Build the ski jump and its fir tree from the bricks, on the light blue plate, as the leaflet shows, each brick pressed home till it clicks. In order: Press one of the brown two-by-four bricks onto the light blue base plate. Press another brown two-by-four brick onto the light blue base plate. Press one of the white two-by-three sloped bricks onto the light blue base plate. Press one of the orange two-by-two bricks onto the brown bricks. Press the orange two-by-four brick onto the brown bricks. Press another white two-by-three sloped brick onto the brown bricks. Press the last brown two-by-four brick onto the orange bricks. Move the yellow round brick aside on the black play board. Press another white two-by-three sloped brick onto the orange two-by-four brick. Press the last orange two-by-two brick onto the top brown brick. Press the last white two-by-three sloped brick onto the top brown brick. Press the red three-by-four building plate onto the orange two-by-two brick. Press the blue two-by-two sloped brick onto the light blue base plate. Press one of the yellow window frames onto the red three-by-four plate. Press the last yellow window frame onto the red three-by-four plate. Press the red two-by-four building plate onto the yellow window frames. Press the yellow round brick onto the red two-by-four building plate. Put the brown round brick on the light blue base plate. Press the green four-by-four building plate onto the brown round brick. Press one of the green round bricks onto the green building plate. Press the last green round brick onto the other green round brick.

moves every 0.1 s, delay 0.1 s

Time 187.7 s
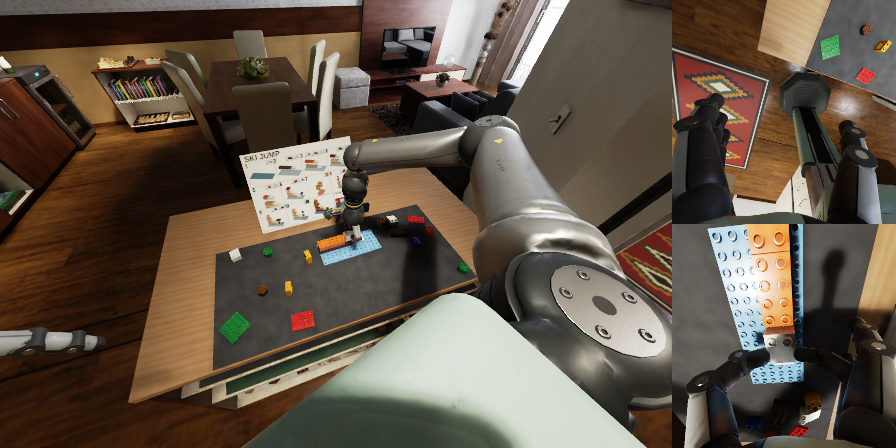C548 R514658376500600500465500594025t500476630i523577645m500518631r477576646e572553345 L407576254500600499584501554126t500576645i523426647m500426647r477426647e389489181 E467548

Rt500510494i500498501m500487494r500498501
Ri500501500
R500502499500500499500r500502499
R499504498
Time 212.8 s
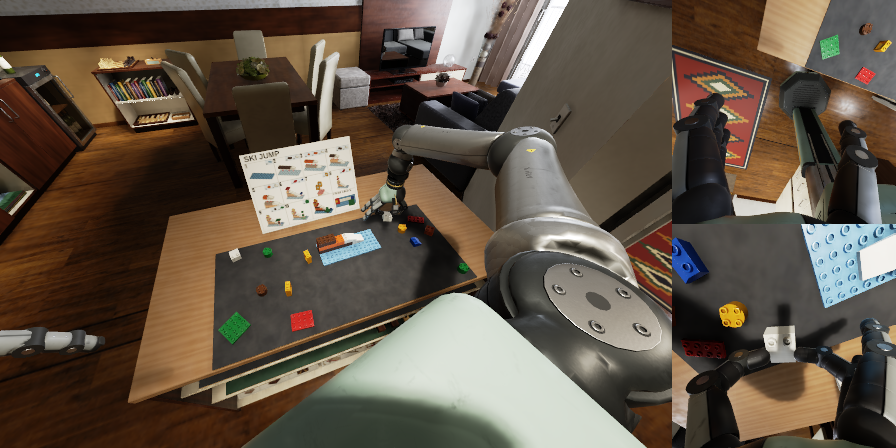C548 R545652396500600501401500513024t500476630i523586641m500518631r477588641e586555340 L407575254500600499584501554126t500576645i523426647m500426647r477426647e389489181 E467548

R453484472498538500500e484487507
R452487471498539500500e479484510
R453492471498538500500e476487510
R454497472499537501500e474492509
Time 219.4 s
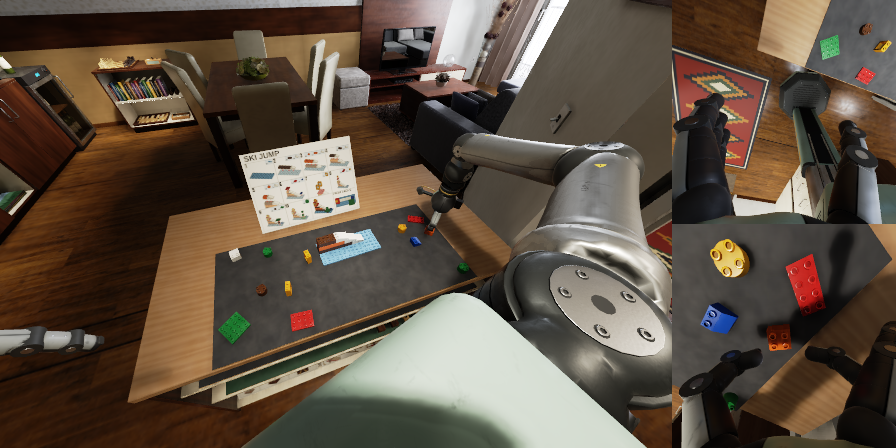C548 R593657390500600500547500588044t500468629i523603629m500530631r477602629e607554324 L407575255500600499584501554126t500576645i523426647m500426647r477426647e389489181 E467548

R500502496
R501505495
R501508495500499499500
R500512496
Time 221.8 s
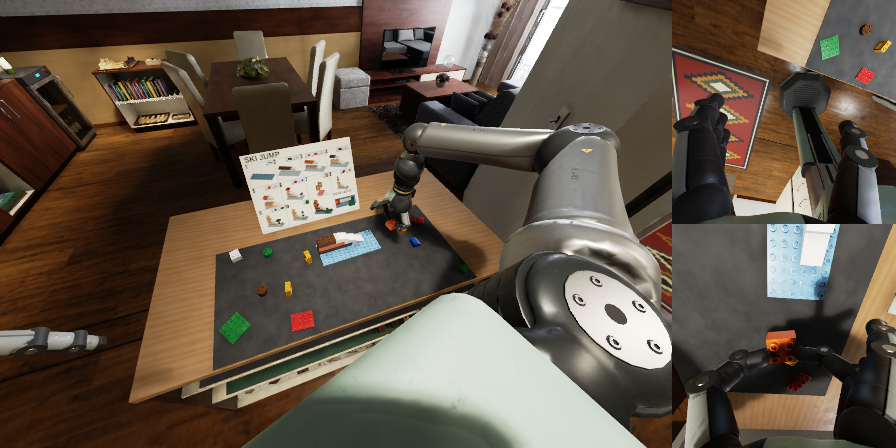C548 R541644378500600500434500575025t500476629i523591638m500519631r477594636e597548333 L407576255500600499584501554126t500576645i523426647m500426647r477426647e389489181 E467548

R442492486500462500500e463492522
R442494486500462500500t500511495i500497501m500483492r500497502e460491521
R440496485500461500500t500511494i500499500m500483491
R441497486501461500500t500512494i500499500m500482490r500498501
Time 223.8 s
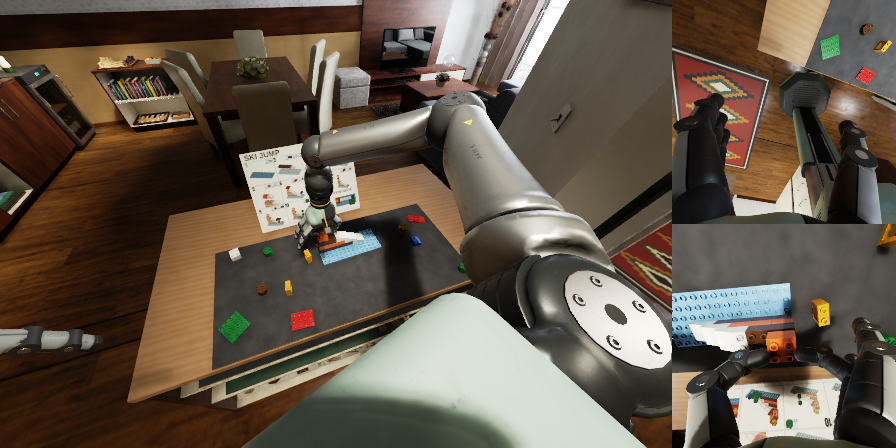C548 R488647367500600500406500465025t500476630i523580644m500518631r477579644e554544348 L407574254500600499584500554126t500576645i523426647m500426647r477426647e390489181 E467548

hold
R500499499499500499500t500519488i500498501r500499501
R500501498499499498500
R499502498
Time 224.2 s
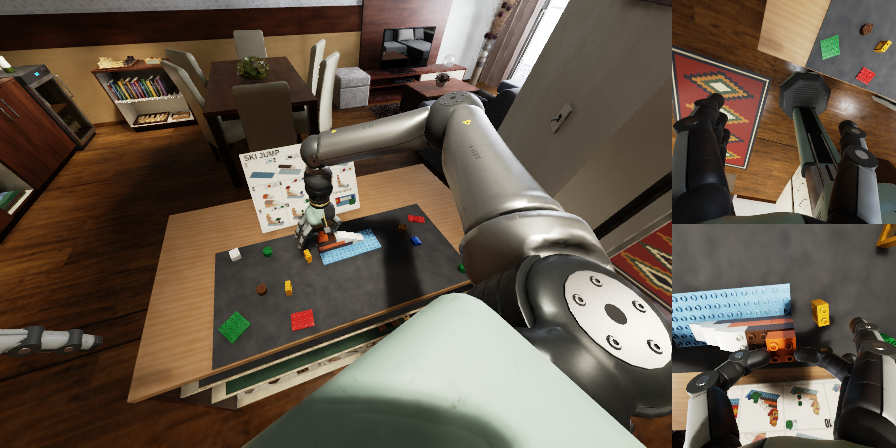C548 R488647366501600499406501465024t500476630i523578645m500518631r477578645e552544348 L407574254500600499584500554126t500576645i523426647m500426647r477426647e390489181 E467548

R500503499
R500502501
hold
hold
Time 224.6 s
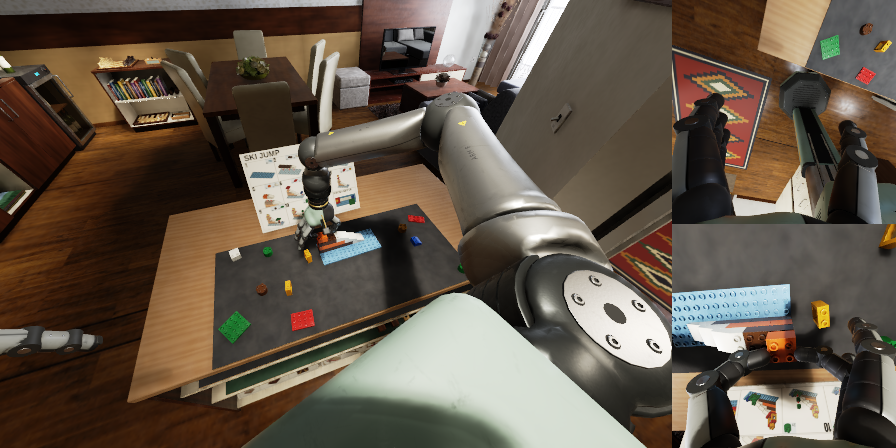C548 R488648367502600499407501464025t500476630i523578645m500519631r477578645e551544349 L407574254500600499584500554126t500576645i523426647m500426647r477426647e390489181 E467548

R501501500
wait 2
R501504500
R500507500
R500509500
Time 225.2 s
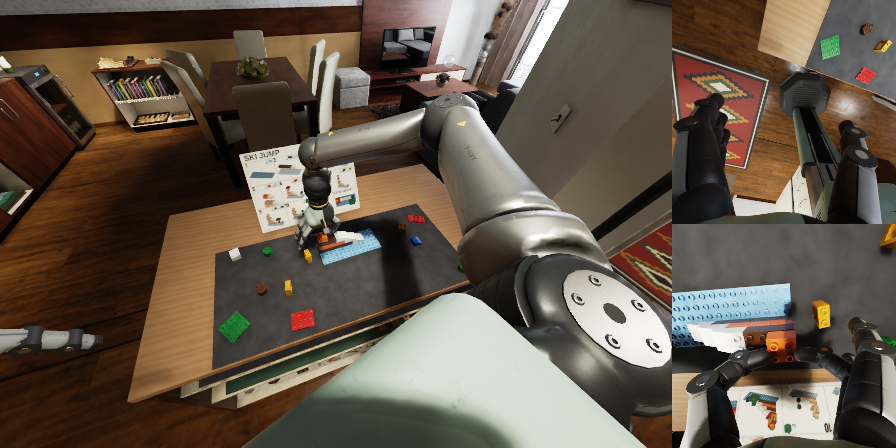C548 R488649367502600499407501464025t500476630i523578645m500519631r477578645e551545349 L407575255500600500584500554126t500576645i523426647m500426647r477426647e390489181 E467548

R500510500
hold
R501509500499500500500
hold
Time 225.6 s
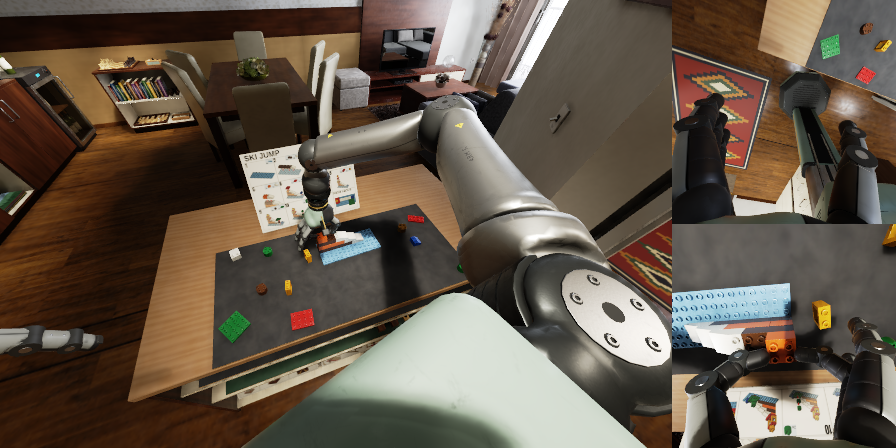C548 R487649368502600500407501464025t500476629i523578645m500518630r477578645e550545350 L407575255500600500584500554126t500576645i523426647m500426647r477426647e390489182 E467548

hold
R501504500
R501501500t500515493m500478487
R501500500t500505498m500491497
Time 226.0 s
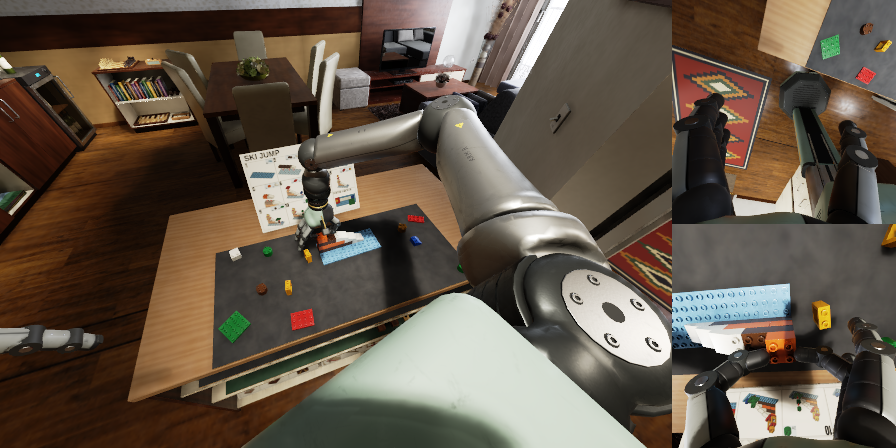C548 R488649367502600499407501464025t500476629i523578645m500518630r477578645e551545349 L407575255500600499584500554126t500576645i523426647m500426647r477426647e390489182 E467548

Rt500500499m500499500
Rt500499500m500501500
hold
Rt500498500m500502500
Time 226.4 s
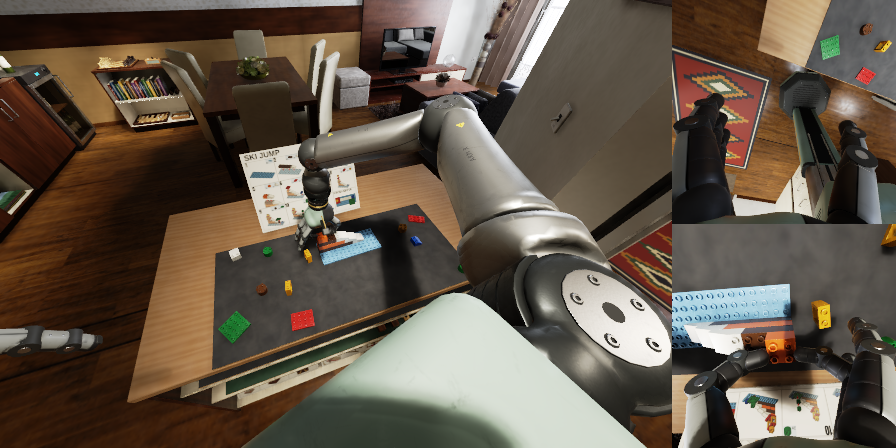C548 R488649367502600499407501464026t500475629i523578645m500519630r477578645e551545349 L407574255500600499584500554126t500576645i523426647m500426647r477426647e390489181 E467548

Rt500496500m500504500
R501500499t500494500i500508496m500509500r500508496
Rt500496500i500515491r500514492
Rt500499500i500516490m500505500r500514492
Ri500515490r500513491
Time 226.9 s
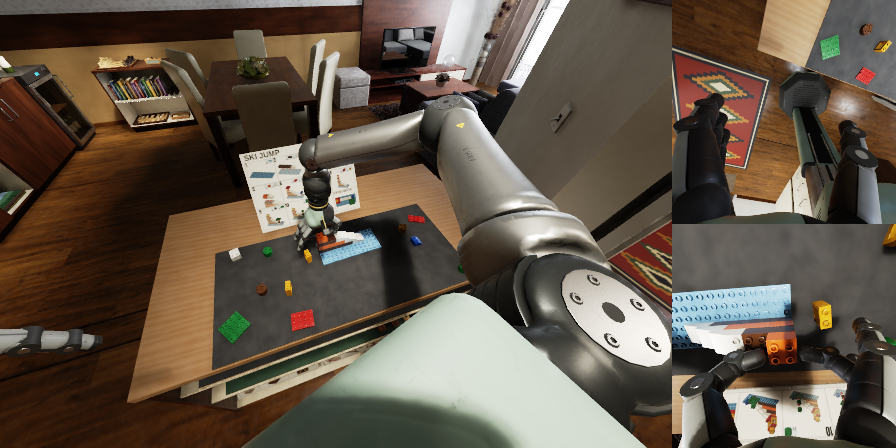C548 R488650367502600499407501464039t500470628i523590638m500527630r477589639e551545349 L407574254500600499584500554126t500576645i523426647m500426647r477426647e390489181 E467548

Ri500511492r500511492
R500498499r500509493
R501491499t500498500i500504497m500503500r500506495
R501481499i500503498
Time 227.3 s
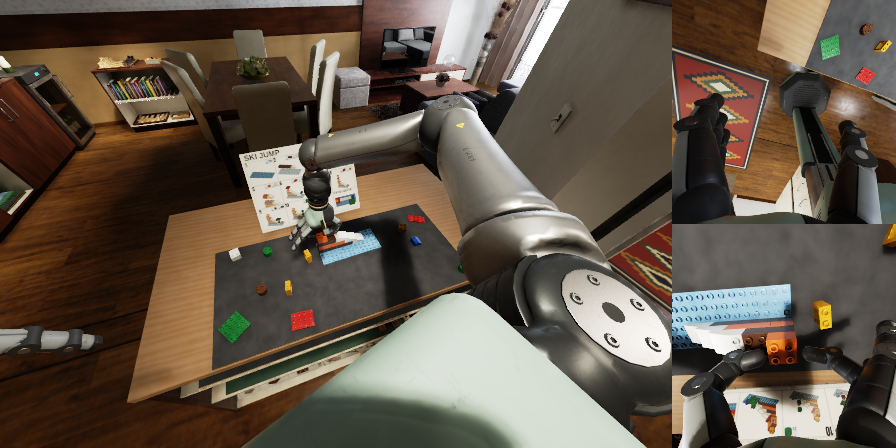C548 R488649367502600499407501464039t500471628i523600631m500527630r477600631e552545348 L407574254500600499584500554126t500576645i523426647m500426647r477426647e390489181 E467548

R501471499
R501465499e500475497
R501468498t500499501e497473497
R500477498e497483498
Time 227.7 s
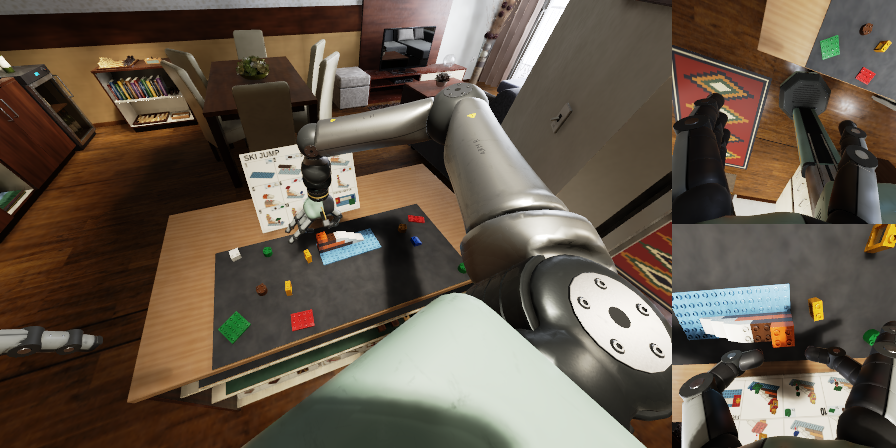C548 R488637367501600499407501465043t500469628i523603629m500530631r477602629e553536347 L407575254500600499584500554126t500576645i523426647m500426647r477426647e390488181 E467548

R500488499e497493499
hold
hold
hold
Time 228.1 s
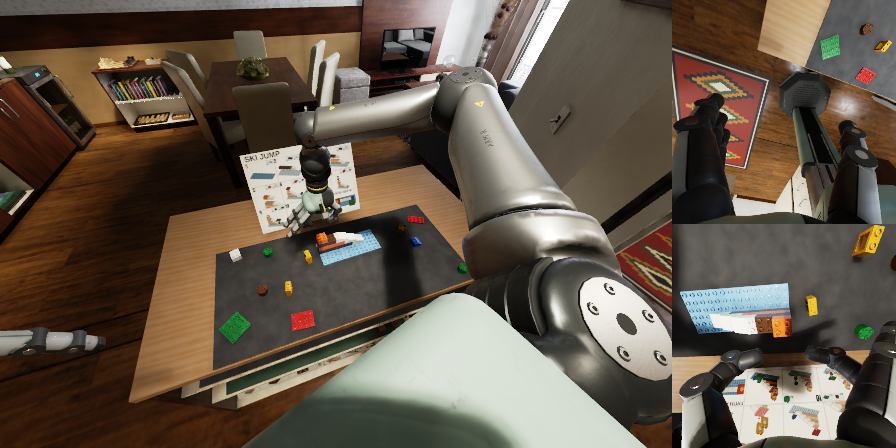C548 R488633367502600499406501465044t500468629i523602629m500530631r477602629e553535347 L407576254500600499584500554126t500576645i523426647m500426647r477426647e390489181 E467548

hold
R501494499e498495500 L501494499e500495502
R501486499e498487500 L501487499e500487502
R501480499e497481500 L501481499e500481502
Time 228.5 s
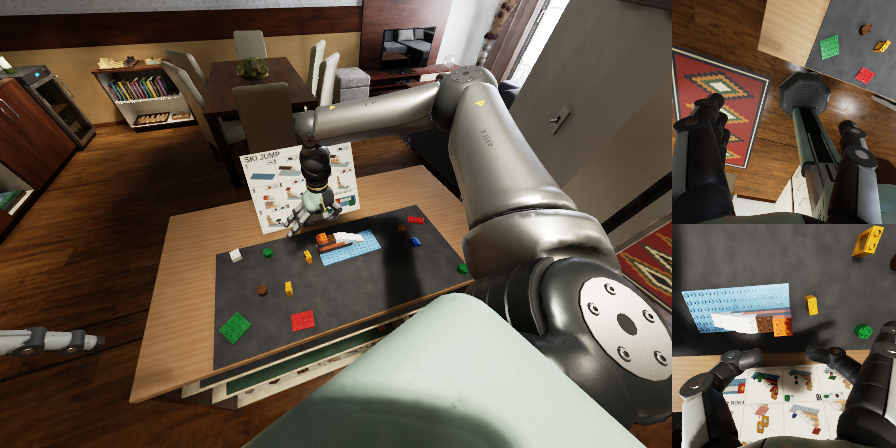C548 R488633367502600499406501465044t500468629i523602629m500530631r477602629e553535347 L407575254500600499584500554126t500576645i523426647m500426647r477426647e390490181 E467548

R501481499e497482500 L501481498e499480503
R500487499e497488501 L500486499e499486503
R500494499 Le499494503
R501499499
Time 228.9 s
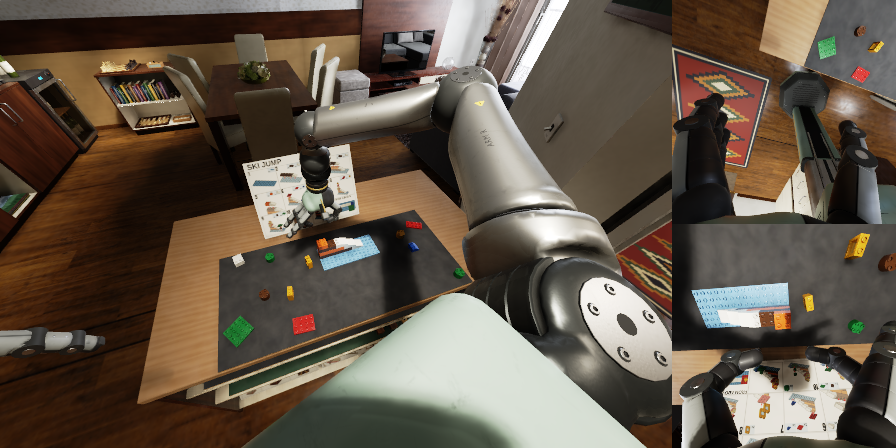C548 R488633367502600499406501465044t500468629i523602629m500530631r477602629e553534347 L407576255500600500584500554126t500576645i523426647m500426647r477426647e389489181 E467548

hold
hold
hold
B500500506
B499499520
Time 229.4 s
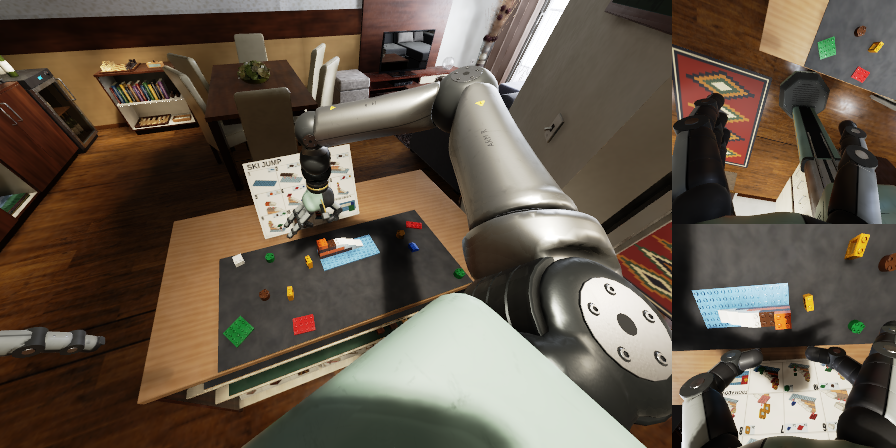C548 R488633367502600499406501465044t500468629i523602629m500530631r477602629e553534347 L407576255500600499584500554126t500576645i523426647m500426647r477426647e390489180 E467548

B499497536
B498496550
B498496560
B497495566
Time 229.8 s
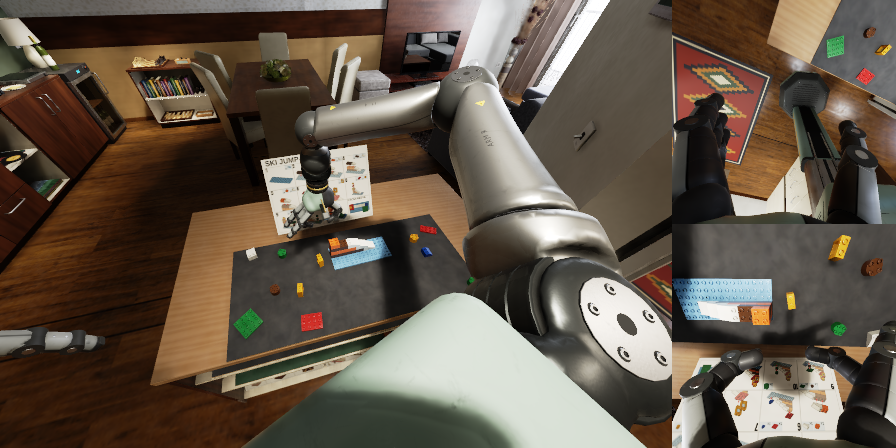C548 R488633367501600499406501465044t500468629i523602629m500530631r477602629e550534348 L407576254500600499584501554126t500576645i523426647m500426647r477426647e391489177 E467548

B498495565
B498496559
B498497550
B498497535
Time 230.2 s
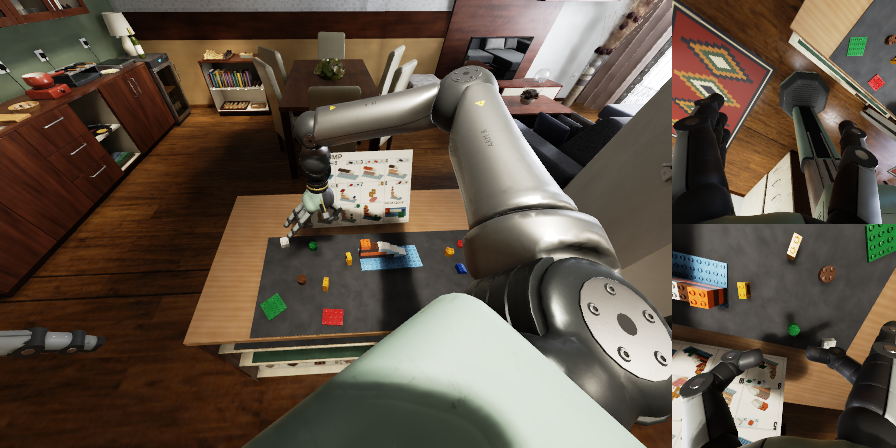C548 R488633367502600499406501465044t500468629i523602629m500530631r477602629e551534348 L407576255500600500584500554126t500576645i523426647m500426647r477426647e390489179 E467548

L502499499 B499498519
hold
hold
hold
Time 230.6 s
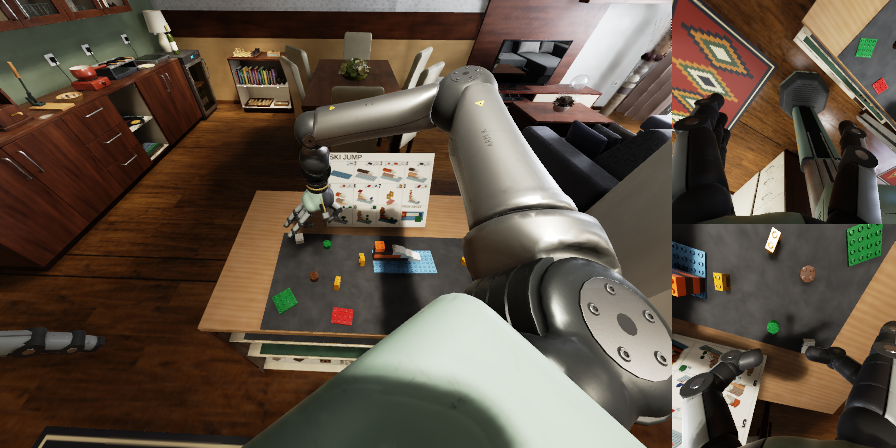C548 R488633367502600499406501465044t500468629i523602629m500530631r477602629e553534347 L407576255500600500584500554126t500576645i523426647m500426647r477426647e389489181 E467548

R500499499
hold
hold
hold
